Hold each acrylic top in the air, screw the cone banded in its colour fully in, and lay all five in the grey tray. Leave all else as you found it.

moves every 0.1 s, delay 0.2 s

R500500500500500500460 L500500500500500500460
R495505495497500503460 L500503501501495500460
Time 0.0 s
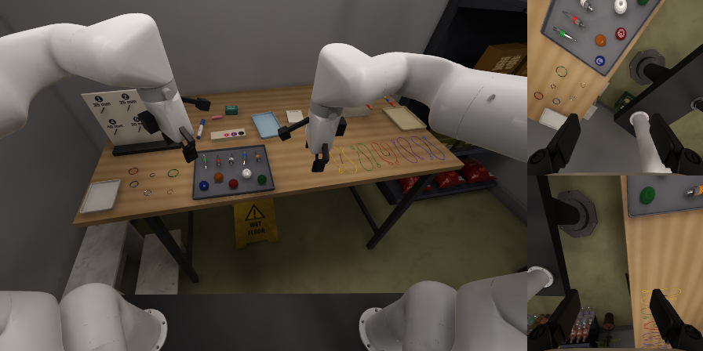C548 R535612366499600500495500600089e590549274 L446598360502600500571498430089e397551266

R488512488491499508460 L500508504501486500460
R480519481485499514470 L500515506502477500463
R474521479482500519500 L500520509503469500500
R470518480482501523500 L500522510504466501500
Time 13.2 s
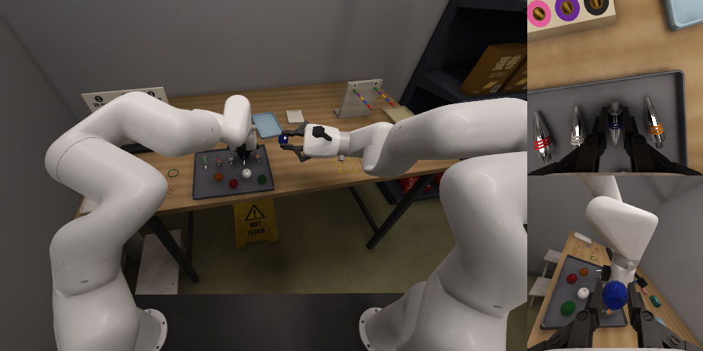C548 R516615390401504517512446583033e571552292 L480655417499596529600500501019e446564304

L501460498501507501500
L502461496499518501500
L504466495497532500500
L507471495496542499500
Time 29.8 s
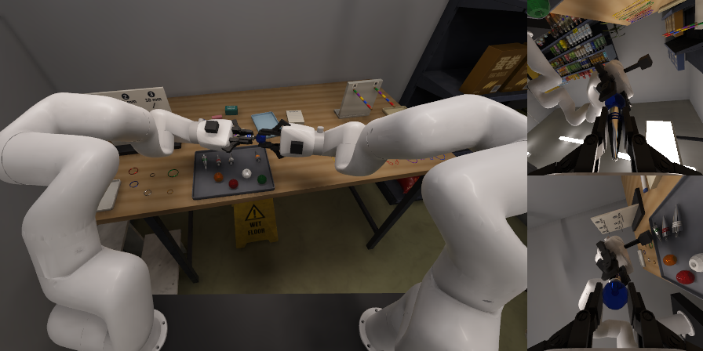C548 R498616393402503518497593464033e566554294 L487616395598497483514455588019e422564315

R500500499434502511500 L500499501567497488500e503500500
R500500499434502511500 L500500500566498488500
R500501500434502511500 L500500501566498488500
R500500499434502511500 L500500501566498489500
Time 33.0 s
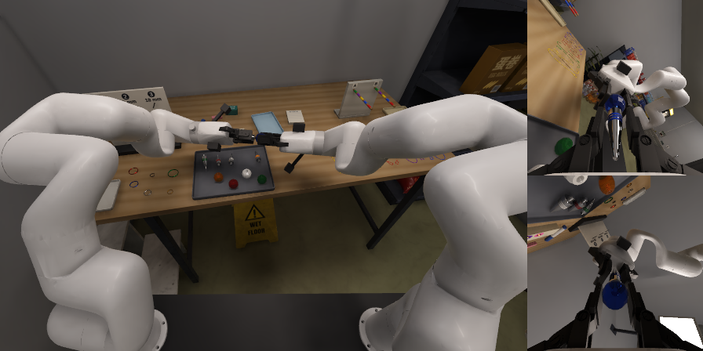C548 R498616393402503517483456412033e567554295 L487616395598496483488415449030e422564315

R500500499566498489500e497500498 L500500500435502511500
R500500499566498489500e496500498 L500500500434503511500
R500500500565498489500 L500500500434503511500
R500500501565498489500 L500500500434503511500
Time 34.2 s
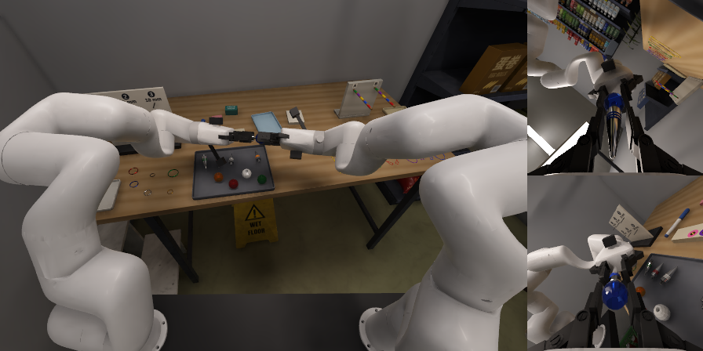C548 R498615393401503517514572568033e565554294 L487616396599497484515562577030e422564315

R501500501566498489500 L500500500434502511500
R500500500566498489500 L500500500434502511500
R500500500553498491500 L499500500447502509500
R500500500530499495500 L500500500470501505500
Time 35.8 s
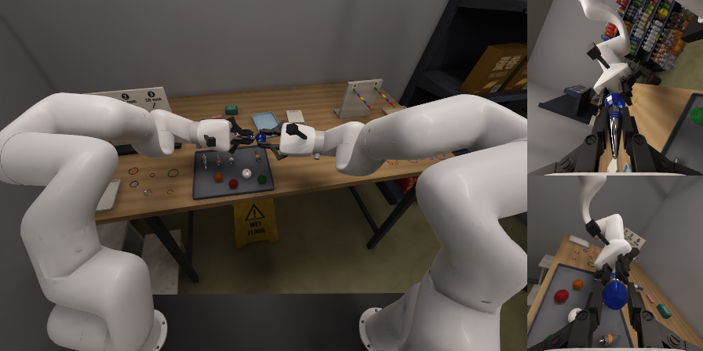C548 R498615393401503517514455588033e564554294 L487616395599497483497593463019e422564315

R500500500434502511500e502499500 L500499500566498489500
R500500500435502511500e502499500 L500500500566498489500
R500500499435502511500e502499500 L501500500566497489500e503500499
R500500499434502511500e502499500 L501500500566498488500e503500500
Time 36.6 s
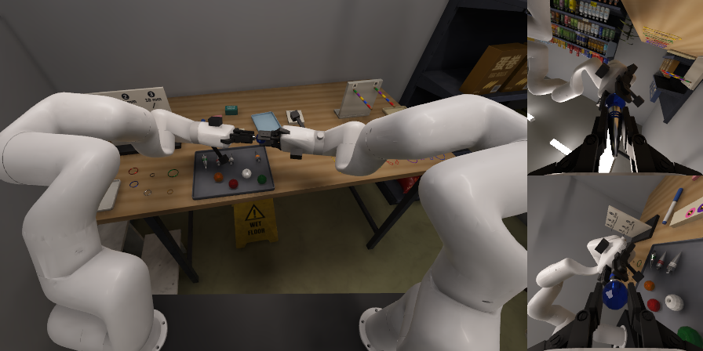C548 R498616393402504517509596528033e565554294 L487616395598497483517519597019e423564315

R499500499434502512500 L500500501566498488500
R499500499434502512500 L500500501565497488500
R499499499434501511500 L500500501566497488500
R499499499434502511500 L500499501566497489500
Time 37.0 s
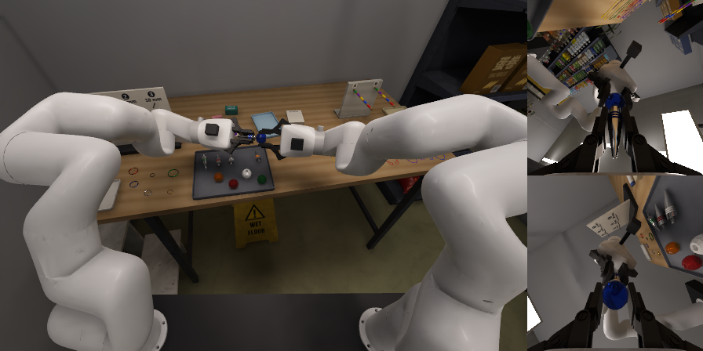C548 R498616393402504518493583444033e566554294 L488616395598497482511436576019e423564315

R499500499435502512500 L500499501566497489500
R499500498434502512500e498500500 L499499500566497489500
R500501498435502511500 L500500500566497488500
R499501499434501511500 L500500501566497488500e503501500
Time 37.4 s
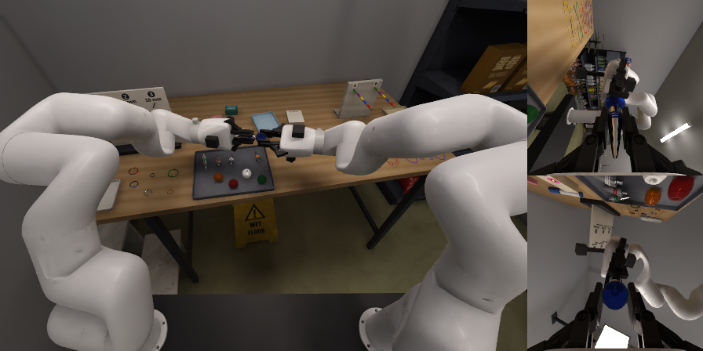C548 R498615394402504518483508402033e567554295 L488616395598497483496400498019e422564315

R499501499434502511500 L500500502566497489500
R500501499433502512500 L500499501566497489500
R500500499434502511500 L500499501566498489500
R500500499434502511500 L500499501566498489500
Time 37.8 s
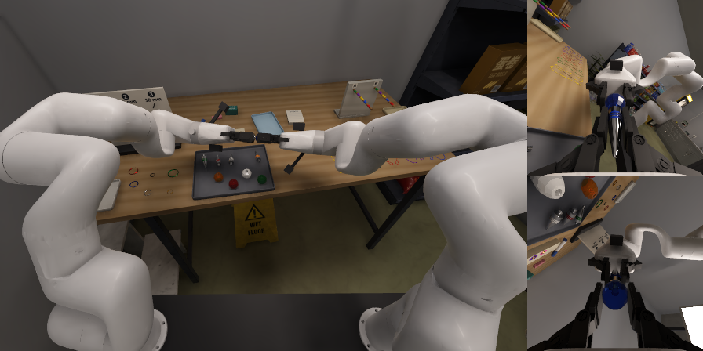C548 R498615393402503517486427433033e567554295 L488616395598497483484439422019e423564315

R500500500435502511500 L500499501566497489500
R500500499438502510500 L500499500562497489500
R500501500458501507500 L500499501542498493500
R500501500481501503500
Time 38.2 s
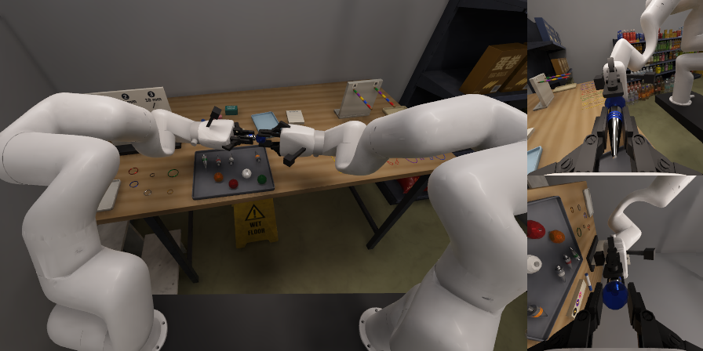C548 R498615393402504517497400503033e568554295 L488616395598497483483512402019e422564315

L500499500504500499500
L500500500
hold
hold
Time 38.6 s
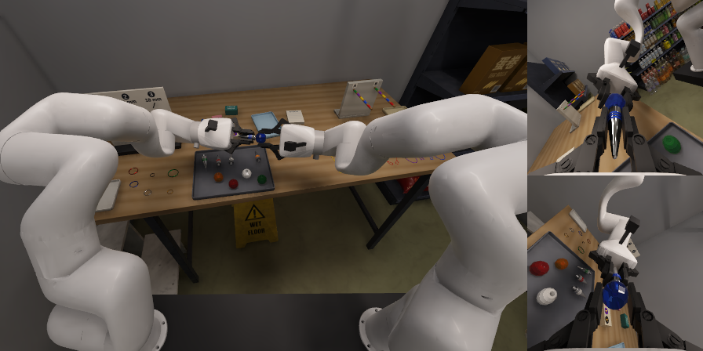C548 R498615393402503517506413549033e568554295 L488616395599497483488557419019e422564315

L500499500500500500511
hold
hold
hold
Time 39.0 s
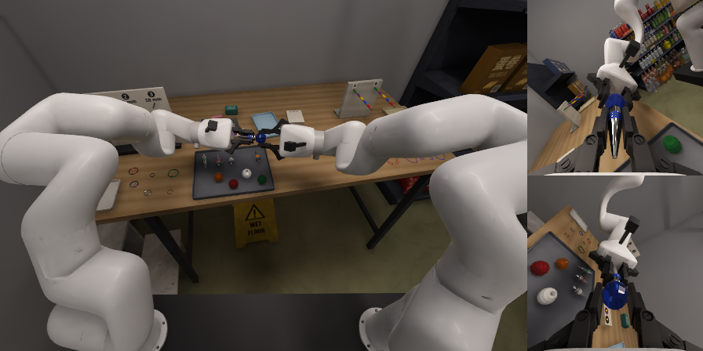C548 R498616393402504517505413549033e568554295 L488616395598497483488558419021e422564315

R500498500513499498500 L500501500486500502500
R500499500536498494500e496501500 L500500500463501506500e503500500
R500499500556498491500e495501500 L500500500444502510500e503500500
R500500500564498490500 L501500500436503511500e502500500
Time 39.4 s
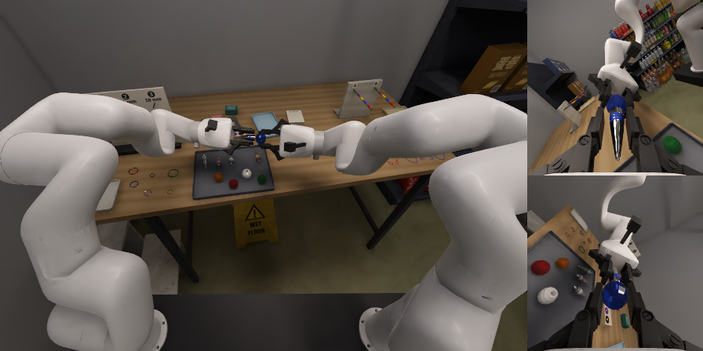C548 R498616393402504517504411545033e568554295 L488616395599496483488554417030e422564315

R501500500566498490500 L500501500434502511500e501500501
R500500500566498489500 L500500500433502511500
R500500500566498489500 L500500500434502511500
R500499500566498489500 L500499500435503511500
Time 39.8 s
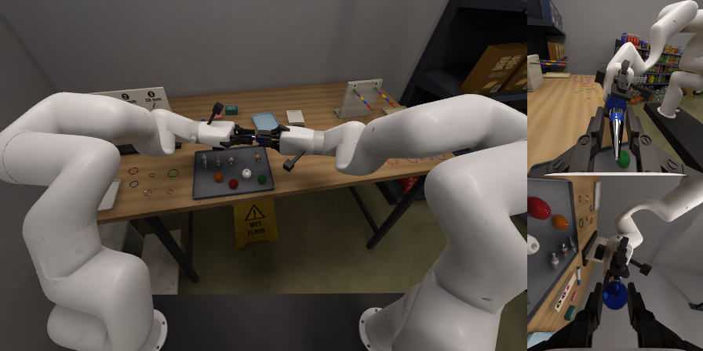C548 R498616393401503517491406468033e567554295 L488616395599497483483477404030e423564315

R500499500565498489500 L500500499435503511500
R501500500565498489500 L500500500434502511500
R500500500566498488500 L500500500433502512500
R500500500566498488500e496501499 L500500500434502511500
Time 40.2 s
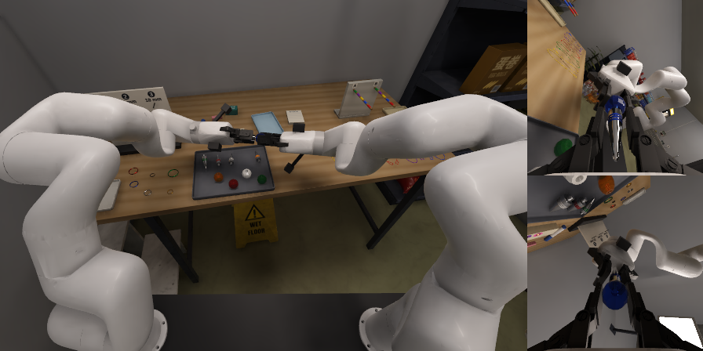C548 R498616393402503517483456412033e567554295 L488616395598497483488415449030e422564315

R500499500566497489500 L500500500434502511500
R499500500566497489500 L500500500434502511500
R500500501567498489500 L500500500434503512500e503500500
R500500500566498489500 L500500500434503511500e504500500
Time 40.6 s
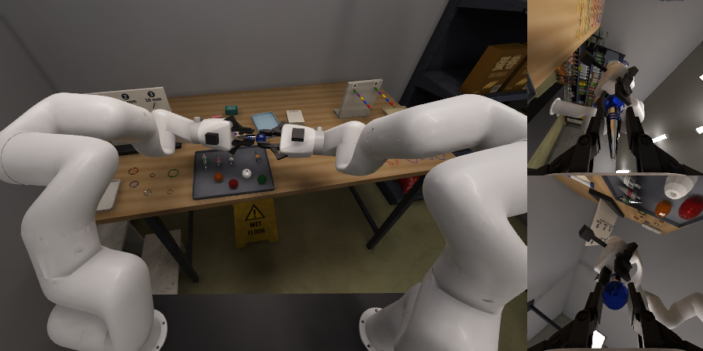C548 R498616393402504517486542410033e566554294 L488616395598496483502406533030e422564315

R500500499566498489500 L500500500434502511500
R501500500565498489500 L500500500434502511500
R500500500566497489500 L501500500434502511500
R500500500566497489500e496501500 L500500500434503511500
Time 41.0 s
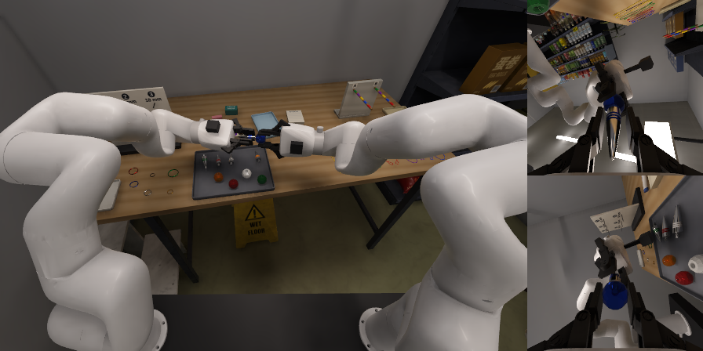C548 R498616393402504517501599487033e566554294 L488616395599496483516478596030e423564315

R500500500566497489500e495501500 L499500500435502511500
R500500500566498489500e496501499 L499500500434502511500
R500500500566498489500e498500499 L500500500434502511500
R500499500566498489500e498500499 L500500500433503511500
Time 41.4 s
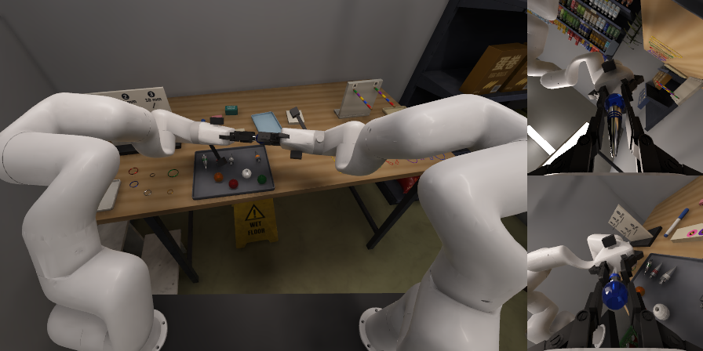C548 R498616393401504517514572568033e565554294 L488616395598496483515562577030e422564315

R500500500566498489500 L500500500434503511500
R500500501566497489500 L500500500434503511500
R499500500553498491500 L500500500448502509500
R500499500530499495500 L500500500471501505500
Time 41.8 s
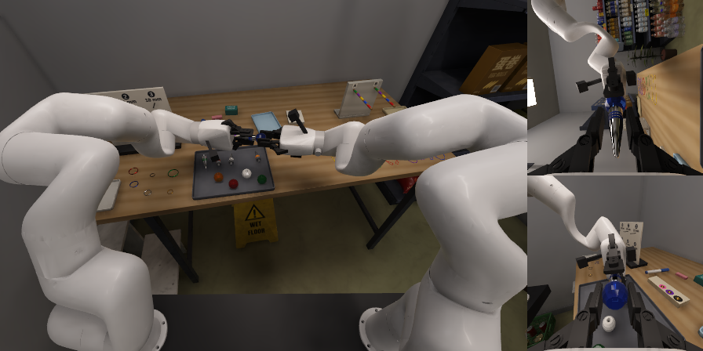C548 R498615393402504517517491598033e564554294 L488616395598496483504600499030e422564315

L500500500490500502500
hold
hold
L500500500501500500470
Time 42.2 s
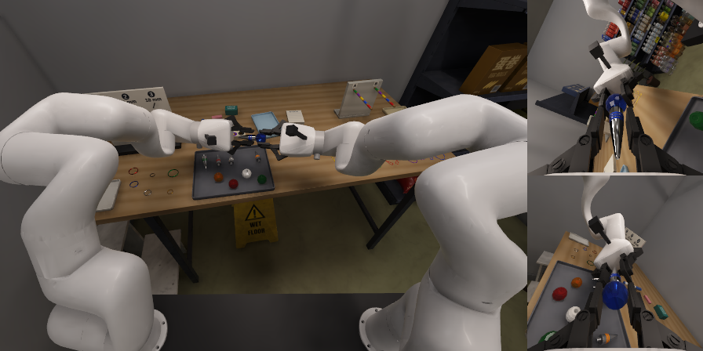C548 R498616393402504517512445583033e564554294 L488616395599496483495588454030e422564315

hold
hold
hold
R499501500496500501500 L500499500504500499500
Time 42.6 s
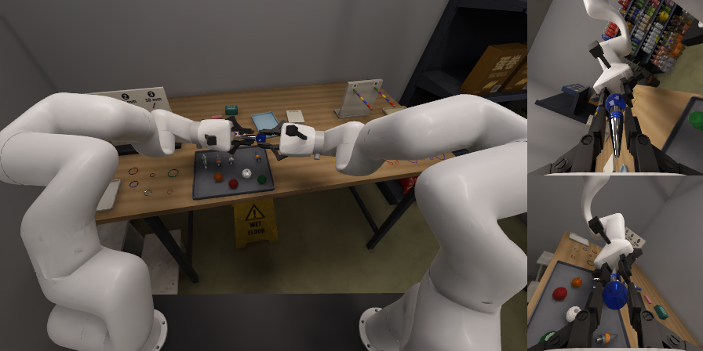C548 R498615393402504517513445583033e564554294 L488616395599497483495589454020e422564315

R499500500477500504500 L501499500524499496500
R499500500454501508500 L501499500546499492500
R500500499440502510500 L501499500560498490500e503501501
R500501499436502510500 L501500500563498489500
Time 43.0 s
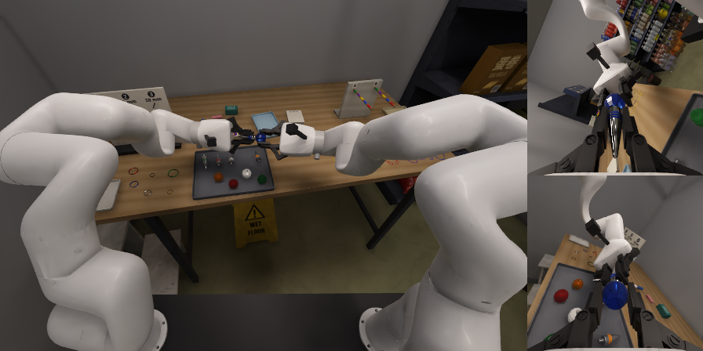C548 R498615393402503517514454588033e564554294 L488616395599497483497593463019e422564315

R500501499436502511500e499500500 L501500500564498489500
R499500500436502511500e498500500 L500500500564498489500
R499500499436502511500 L500499500564498489500
R499500500436502511500 L501499500564498489500
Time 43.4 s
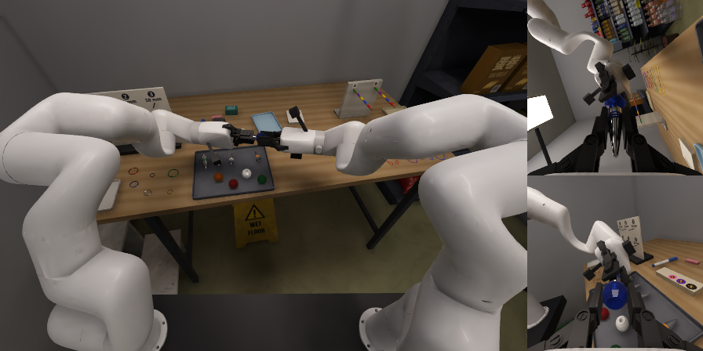C548 R498616393402504517517535592033e565554294 L488616395598496483511590543019e423564315

R499500500436502511500 L501500500564498489500
R499500499437502511500 L501500500564498489500
R499500499436501511500 L501500500564498489500
R499500499436501511500 L501500500564497489500
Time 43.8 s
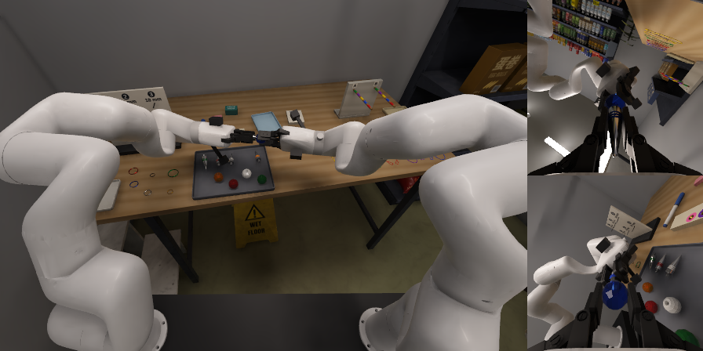C548 R498616393402503517509594533033e565554294 L488616395598497483517525595019e422564315

R499500499437501511500e498500500 L500499500563497489500e503500499
R499500499437502511500 L501500500563498489500
R499500499436502511500 L501500501564498489500
R499500500435502511500 L501500501564498488500
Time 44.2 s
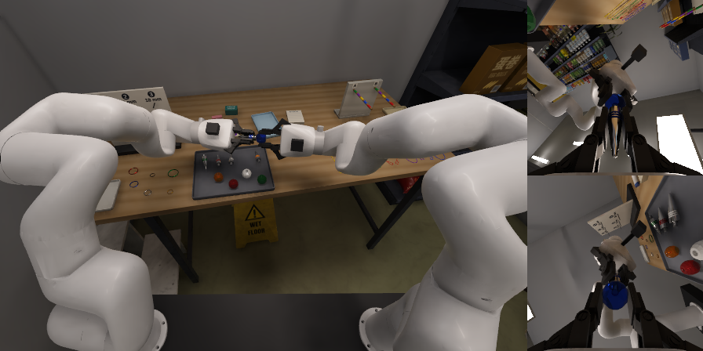C548 R498615393402503517494587451033e566554295 L488616395599497483512442581019e422563315

R499500499436501511500 L501500500564497488500
R499500499437501511500 L501499500564497489500
R499500499436502511500 L501500500564497489500
R498500499436502510500e499500499 L500499501564498489500
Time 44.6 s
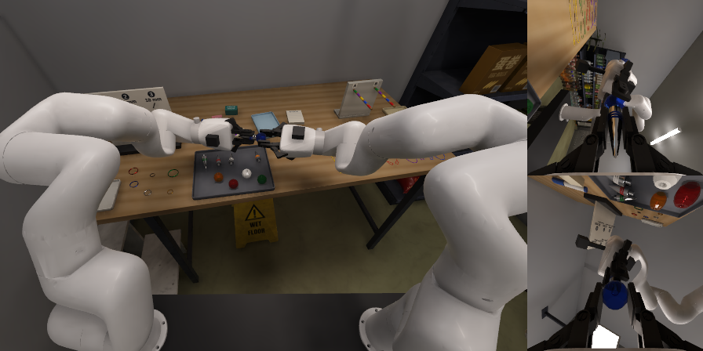C548 R498615394402503517484519403033e567554295 L488616395598496483498400510019e422564315

R499501499436502510500e498500499 L501500501564498489500
R499501499436502511500 L501500501564498489500
R499501499436502511500 L501499500564497489500e503500499
R499500499439501510500 L501499500561497489500e503500499
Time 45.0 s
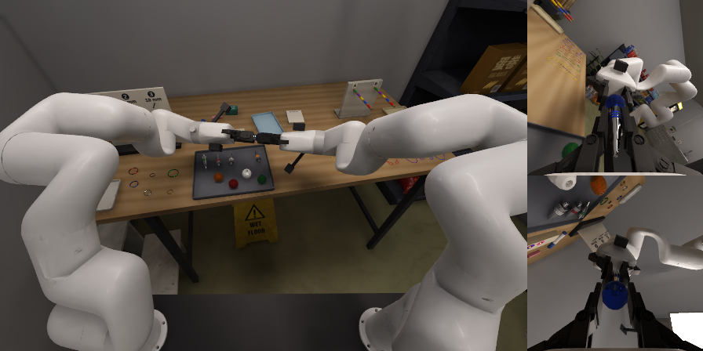C548 R498615393402504517484437424033e567554295 L488616395598497483485429431019e422564315

R499500499452501508500 L501499500548498492500
R499501499469501505500 L501499501531499495500
R499500499483500503500 L501500500517500497500
R499500499490500502500 L501501500510499498500
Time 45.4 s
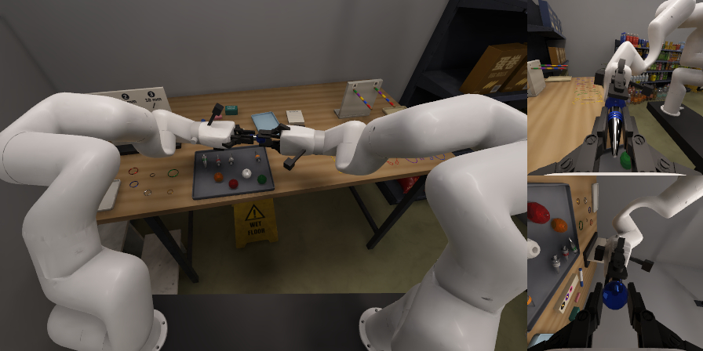C548 R498616393402504517495401491033e567554295 L488616395599497483483500401019e423564315

R498499499494499501500 L501501500505499499500
hold
L501500501
R498499499 L501500501500500500500
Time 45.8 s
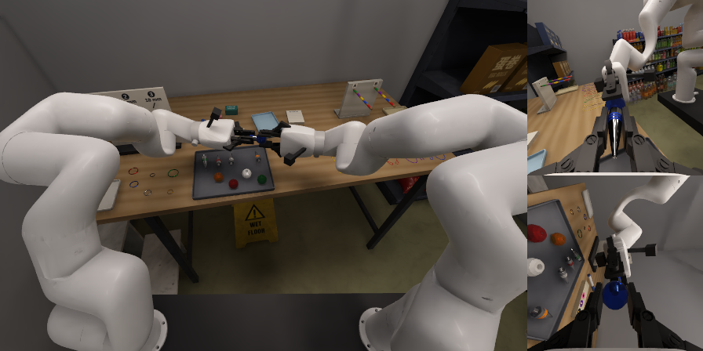C548 R499616393402504517497400509033e568554295 L488616395598497483484518403019e423564315

R498499499501500501500
hold
L501501500
hold
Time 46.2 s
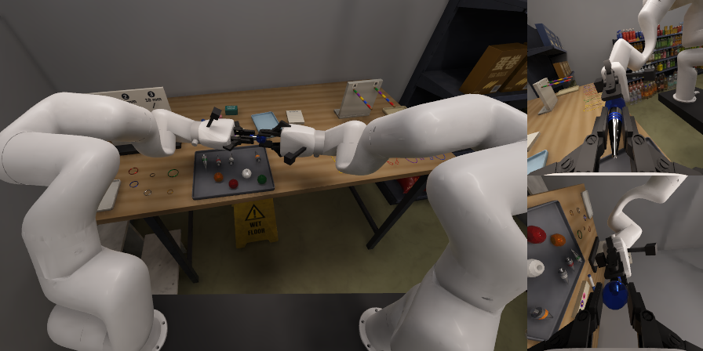C548 R499616393402504517498400509033e568554295 L488615395598497483484518403019e423564315

R498499499494499501500 L501501500506499499500
R498499499483500503500 L501501500517499497500
R498499499476500504500 L501500500524499496500
R498499499476500505500 L501500500523499496500
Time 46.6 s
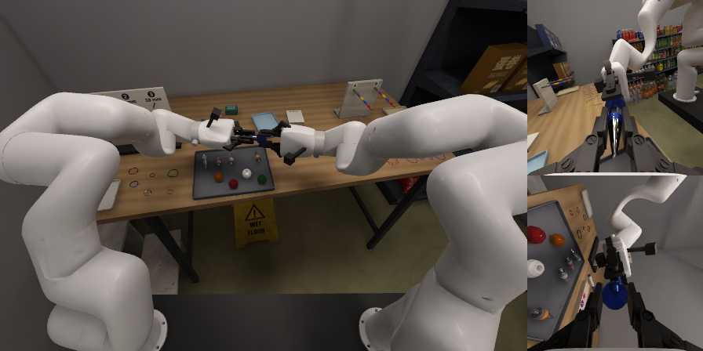C548 R499616393402504517498401511033e568554295 L488616395598497483484521403019e423564315

R498499499482500504500 L502500501518499497500
R497500499487500502500 L501500500513500498500
R497500499492500501500 L502500500508500498500
hold
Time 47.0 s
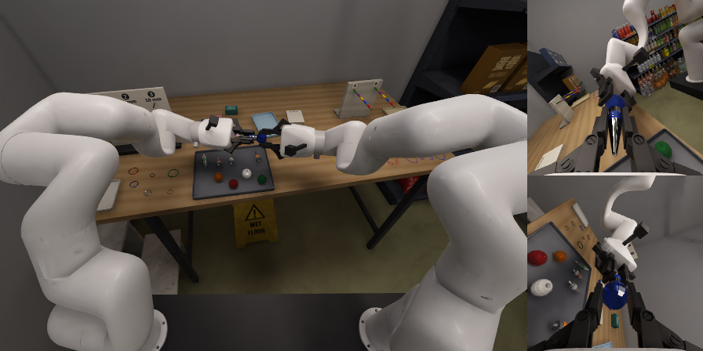C548 R499616394402503517504408539033e568554295 L488616395599497483487548413019e422563315

L502500500
L502500500500500500500
hold
L502500500500500500512
hold
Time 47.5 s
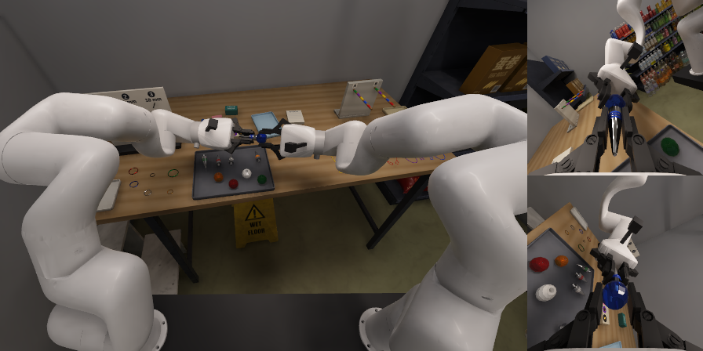C548 R499616394402504517505411546033e568554295 L488616395598496483488554417018e422564315

hold
hold
R502499501 L499501500500499502500
L500500500501494509500
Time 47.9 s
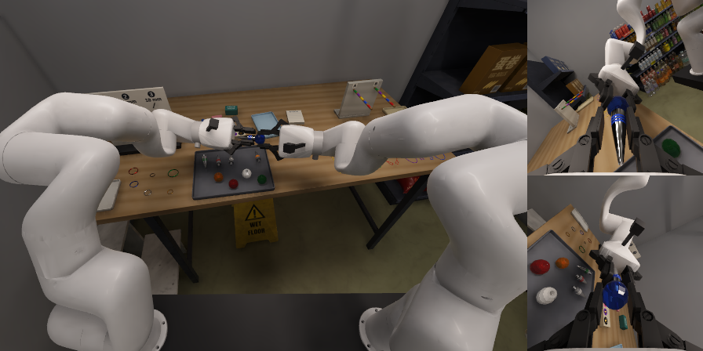C548 R498616393401504517504411546033e568554295 L489615395598496483488554417030e423564315

L501499499502489517500
L501498498504484525500
L500500499504481530500
L499499499505478535500
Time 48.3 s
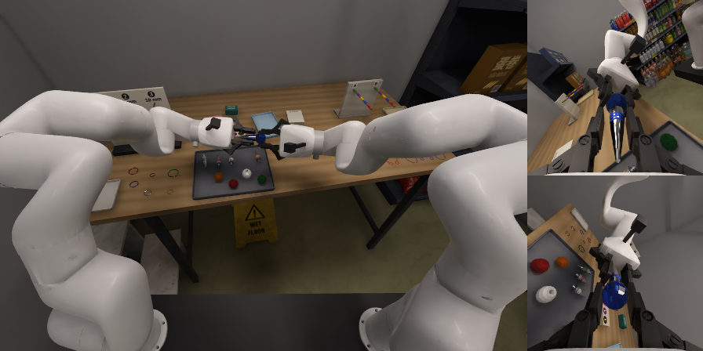C548 R498616393401504517504411546033e568554295 L489615395599507489488554417030e423560309

L499499499505476538500
L499499498505476538500
L499497499506476537500
L500495500506478533500
